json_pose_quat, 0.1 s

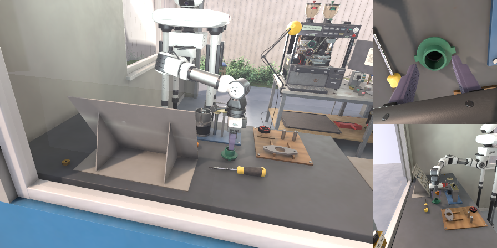R 760 322 67, 0 0 -100, -100 -6 0, 52. Base. Camera 1575 303 517, -89 -18 -43, -22 97 4
{"arm": {"position": [0.760, 0.322, 0.067], "rotation": [0.002, -0.728, 0.686, 0.001], "gripper": 0.052}, "base": [0.000, 0.000, 0.000]}

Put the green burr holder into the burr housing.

{"arm": {"position": [0.760, 0.322, 0.047], "rotation": [0.002, -0.734, 0.679, 0.001]}}
